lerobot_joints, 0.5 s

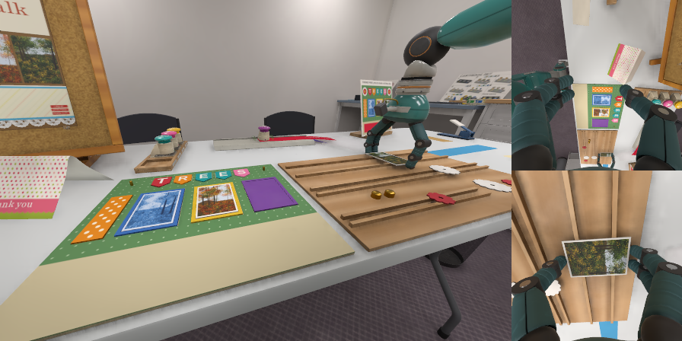R joints 91 93 -78 88 99 -72 16, 511 -473 782, 0 0 -100, 100 1 0, 90, tips 0 -53 146, 12 54 147, -12 54 147. L joints 154 97 -99 118 -60 100 52, 399 294 1045, 1 0 -100, 100 0 1, 67, tips 0 43 146, 12 -41 146, -12 -41 146. Torso joints 373. Base. Head -14 24. Camera 183 -23 929, 89 -23 -41, -25 -97 0
{"right_j1.pos": 90.8, "right_j2.pos": 92.8, "right_j3.pos": -77.7, "right_j4.pos": 88.2, "right_j5.pos": 99.2, "right_j6.pos": -72.1, "right_j7.pos": 16.0, "right_grip.pos": 72, "right_thumb_x.pos": 0.0, "right_thumb_y.pos": -53.2, "right_thumb_z.pos": 145.5, "right_index_x.pos": 11.5, "right_index_y.pos": 54.1, "right_index_z.pos": 146.7, "right_middle_x.pos": -11.5, "right_middle_y.pos": 54.4, "right_middle_z.pos": 146.7, "left_j1.pos": 154.1, "left_j2.pos": 96.9, "left_j3.pos": -98.6, "left_j4.pos": 117.7, "left_j5.pos": -60.2, "left_j6.pos": 99.8, "left_j7.pos": 51.8, "left_grip.pos": 53, "left_thumb_x.pos": 0.0, "left_thumb_y.pos": 42.7, "left_thumb_z.pos": 145.7, "left_index_x.pos": 11.5, "left_index_y.pos": -41.3, "left_index_z.pos": 146.3, "left_middle_x.pos": -11.5, "left_middle_y.pos": -41.3, "left_middle_z.pos": 146.4, "t1.pos": 372.7, "forward.pos": 0.0, "left.pos": 0.0, "turn_left.pos": 0.0, "pan.pos": -14.3, "tilt.pos": 24.0}

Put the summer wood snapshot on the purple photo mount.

{"right_j1.pos": 94.2, "right_j2.pos": 94.6, "right_j3.pos": -75.2, "right_j4.pos": 92.4, "right_j5.pos": 99.5, "right_j6.pos": -77.5, "right_j7.pos": 19.7, "right_grip.pos": 69, "right_thumb_x.pos": 0.0, "right_thumb_y.pos": -51.7, "right_thumb_z.pos": 145.6, "right_index_x.pos": 11.5, "right_index_y.pos": 52.6, "right_index_z.pos": 146.8, "right_middle_x.pos": -11.5, "right_middle_y.pos": 52.9, "right_middle_z.pos": 146.8, "left_j1.pos": 154.1, "left_j2.pos": 97.0, "left_j3.pos": -98.6, "left_j4.pos": 117.7, "left_j5.pos": -60.2, "left_j6.pos": 99.8, "left_j7.pos": 51.8, "left_grip.pos": 54, "left_thumb_x.pos": 0.0, "left_thumb_y.pos": 43.1, "left_thumb_z.pos": 145.6, "left_index_x.pos": 11.5, "left_index_y.pos": -41.7, "left_index_z.pos": 146.3, "left_middle_x.pos": -11.5, "left_middle_y.pos": -41.6, "left_middle_z.pos": 146.4, "t1.pos": 372.7, "forward.pos": 0.0, "left.pos": 0.0, "turn_left.pos": 0.0, "pan.pos": -14.3, "tilt.pos": 24.0}
